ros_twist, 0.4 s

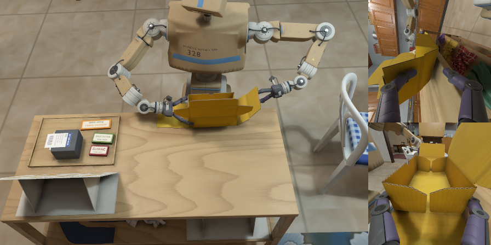R 404 -56 882, -13 96 -24, 99 14 0, 126, tips 0 -85 140, 0 79 143. L 317 253 894, 31 -92 -23, -24 15 -96, 54, tips 0 36 146, 0 -34 146. Base. Camera 1399 57 2163, -58 -9 -81, -10 99 -4

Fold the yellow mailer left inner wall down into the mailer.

right_twist: {linear: {x: 0.000, y: 0.000, z: 0.000}, angular: {x: 0.00, y: 0.00, z: 0.00}}
right_gripper: {position: 0.126}
right_thumb: {thumb_x: 0.000, thumb_y: 0.000, thumb_z: 0.000}
right_index: {index_x: 0.000, index_y: 0.000, index_z: 0.000}
left_twist: {linear: {x: 0.066, y: -0.140, z: 0.104}, angular: {x: 0.87, y: -0.19, z: -0.59}}
left_gripper: {position: 0.056}
left_thumb: {thumb_x: 0.000, thumb_y: 0.000, thumb_z: 0.000}
left_index: {index_x: 0.000, index_y: -0.003, index_z: 0.003}
cmd_vel: {linear: {x: 0.000, y: 0.000}, angular: {z: 0.000}}
